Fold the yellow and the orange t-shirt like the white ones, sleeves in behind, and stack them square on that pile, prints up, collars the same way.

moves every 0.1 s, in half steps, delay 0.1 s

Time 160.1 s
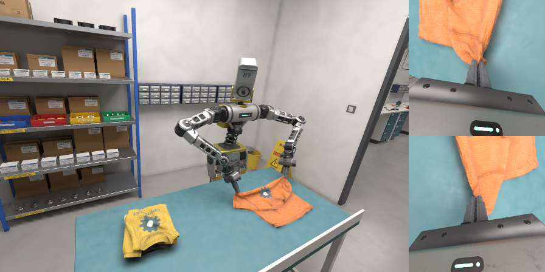C519 R563670498546588487545464418002e477585520 L652671548487588454454536582003e694589627

R490520518 L488520520
hold
hold
hold
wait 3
R494510508503500500500 L497510508501500501500
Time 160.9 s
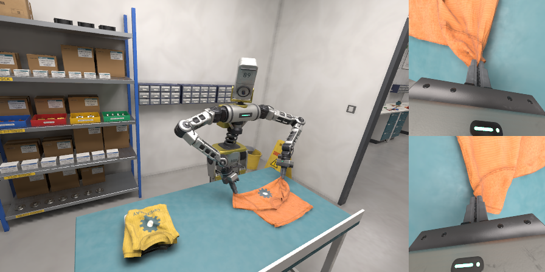C519 R561674501545588488546466418002e477586520 L650674551486588456454534582003e693591628

R488522517504500502500 L491522517503500503500
R487528521504500502500 L490526521504500502500
R490526518504500502510 L491524520504500502510
R491514511503500503508 L494516514501500501507
R496504504501500501512 L498506507501500501517
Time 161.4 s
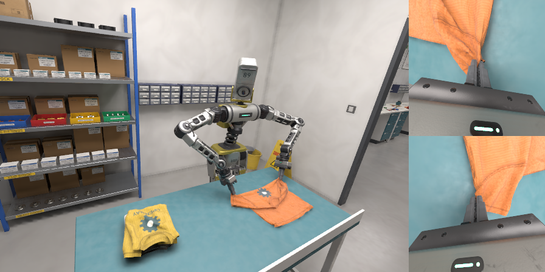C519 R558680505544589491546469417012e477588521 L648679555484589458454531583013e693594630

R496500501 L500500503
R494498500500500500506 L503496503500500500505
R492486500500500503500 L507486507503500500500
R487474495503500506505 L511474509507500499505
R485468495504502507500 L513468510507498499500
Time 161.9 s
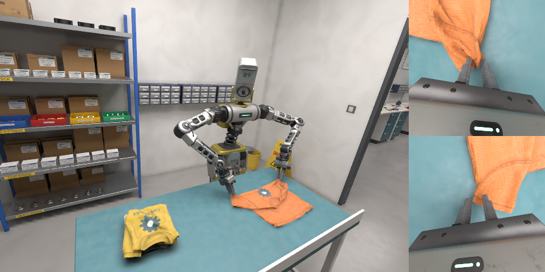C519 R557678506542590492547470417031e475586522 L649678557484590460453529583029e693591631

R487466493504502507503 L511466509508498500504
R505456485504502510500 L509456489511498497500
R523446478501502513503 L505446468511498495503e504470460
R533440474500502514500 L504440458513498493500
R534440475501502516504e536476468 L505440459513498493503
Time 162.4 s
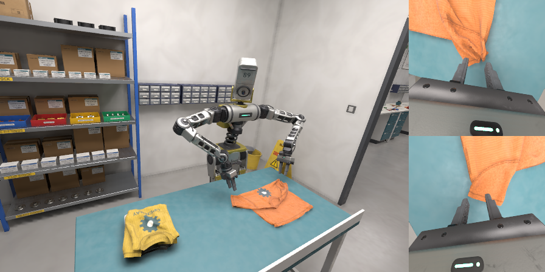C519 R558665502534594493547477415037e477582520 L651665554488594468453523585037e694584626

R534440475501502516500 L504440458513498493500
R534444475501504513500 L504444458513498493500
R539456474500502511500 L500456453510498493500
R544470474498502510500 L497470448506498494500
R549478476500502508500 L497478445506498494500
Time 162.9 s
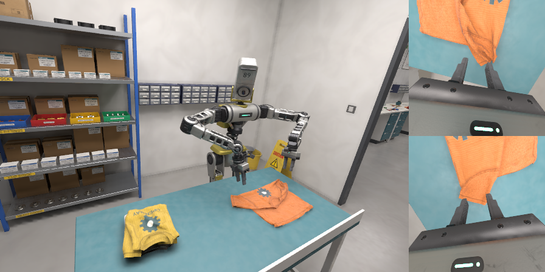C519 R568651495521597493548483414041e490577511 L652651542494597478452516586040e692578611

R549478476498502507500 L497478445506498494500
R549478476498500507500 L494476445506498494500
R544478477498500507500 L495478449504500496500
R529486486 L498488469503500497500
R510496496
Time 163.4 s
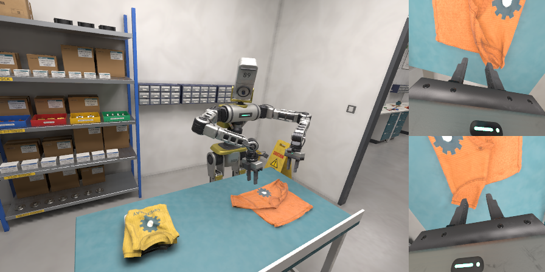C519 R581645488514599492548486414041e504575506 L651645527499599483452514587040e686576597

hold
hold
L500500500
hold
R506516497501506501500 L496514496501496501500
R514542492506514503500 L492538489504488504500
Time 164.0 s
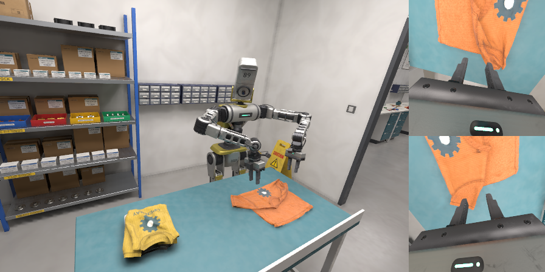C519 R581645488514599492548486413041e505575505 L651645527499599484451514586040e686576597

R521560488508518506500e547520491 L488556484507482504503e484520471
R526564486508520506500 L485558481508480506500
R526562486507520504500 L483556483507480507500
R524564488507520504500 L485556484506482506500
R524564488507522504500 L485558484507482504500
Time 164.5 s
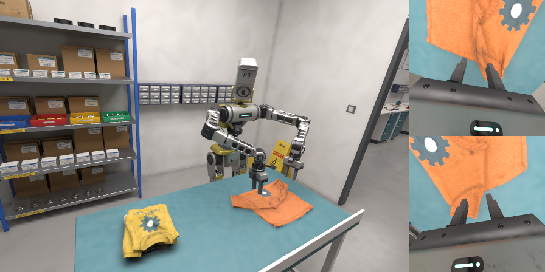C519 R587660485509600497534494406041e516581504 L648658523496599489438506578043e682582590

R524564488507522504500 L485558481507480504500
R519556491504516504500 L489550486504486504503
R509540495 L494538494503494503500
R501530499 L499532499
R500528500500500500500e511510503 L500530500
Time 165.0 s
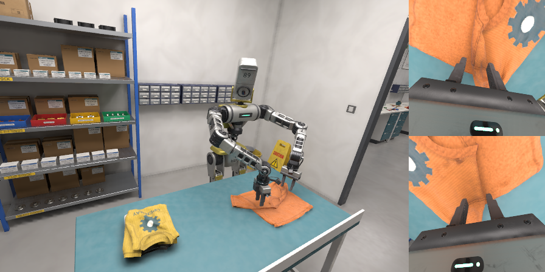C519 R592676482505600501519500402041e528592505 L644673519493600494428499569046e675593584

R500530500 L501530501
R500530500 L500530500
R500524500 L500524500
hold
hold
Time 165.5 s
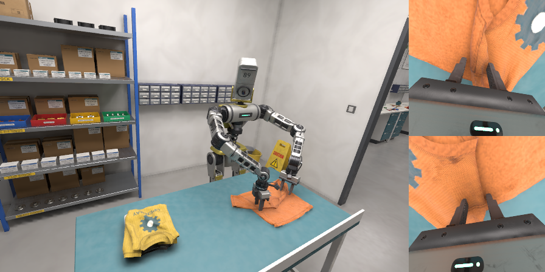C519 R592684483505600501519500402041e530595506 L644681519494600494428499570046e673596583

R500498500500500500497 L500500500499500499494
L500500500
hold
hold
R500500500500500500492 L500500500500500500495
